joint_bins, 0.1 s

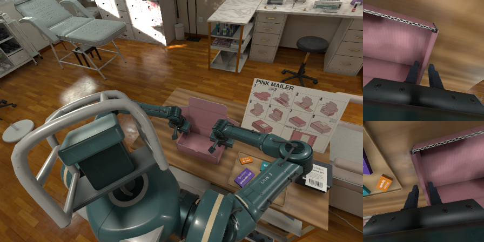R joints 96 31 -113 103 75 -66 77, 487 -118 66, 25 -1 -97, 1 100 -1, 26. L joints 86 33 -102 103 69 -73 74, 489 112 65, 26 1 -97, 0 100 1, 26. Torso joints 429. Base. Camera -62 -248 897, 56 37 -74, 45 -89 -10

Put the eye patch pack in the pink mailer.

134 133 128 125 146 122 115 83 133 129 132 123 146 118 106 60 127 128 128 128
